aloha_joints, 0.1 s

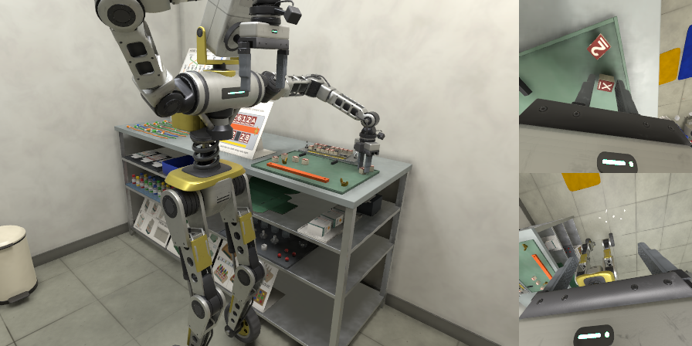R joints 148 39 -115 99 -45 98 -126, 364 -173 1267, 0 0 -100, 0 -100 0, 110. L joints 38 90 -62 86 -88 66 54, 328 558 884, 0 0 -100, 85 -52 0, 37. Torso joints 464. Base. Camera 839 -754 1326, -60 73 -34, 76 64 2
[0.656, 1.572, -1.080, 1.504, -1.535, 1.151, 0.945, 0.33, 2.580, 0.673, -2.002, 1.732, -0.792, 1.718, -2.198, 1.00, 0.464, 0.000, 0.000, 0.000]

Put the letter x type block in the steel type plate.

[0.655, 1.572, -1.081, 1.510, -1.544, 1.147, 0.954, 0.10, 2.580, 0.673, -2.002, 1.732, -0.792, 1.718, -2.197, 1.00, 0.464, 0.000, 0.000, 0.000]
